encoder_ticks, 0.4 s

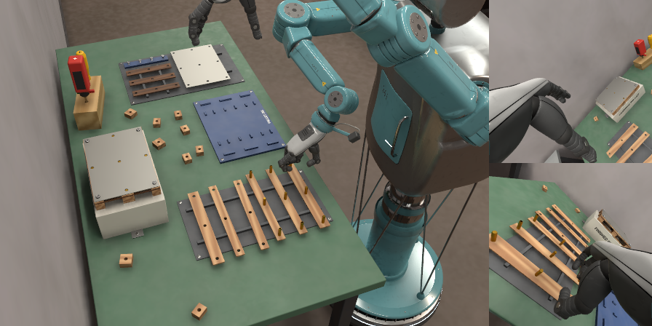R joints 102 1 -106 112 52 -85 110, 407 68 64, 0 -1 -100, 99 13 0, 26, tips 16 18 107, 17 75 108, 6 43 74. L joints 138 -2 -60 14 61 -96 14, 606 144 535, 7 0 -100, -100 0 -7, 96, tips 15 12 123, 21 -106 124, 4 -106 125. Torso joints 290. Base. Camera 732 961 1016, -14 -70 -70, -98 19 0
3211,2061,843,3319,2642,1084,3294,26,16,18,107,17,75,108,6,43,74,3621,2023,1363,2207,2739,954,2209,96,15,12,123,21,-106,124,4,-106,125,290,0,0,2048

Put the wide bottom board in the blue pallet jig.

3070,1987,867,3215,2535,1045,3249,26,17,18,107,17,75,108,6,43,74,3626,2015,1368,2189,2733,958,2201,96,15,12,123,21,-106,124,4,-106,125,289,0,0,2048
